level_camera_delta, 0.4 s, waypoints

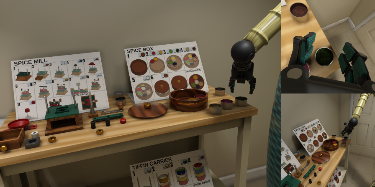R 439 341 1027, 26 79 55, 89 2 -45, 66. Camera 426, -2 31 95, 100 7 0

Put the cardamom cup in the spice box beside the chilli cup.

R501528498
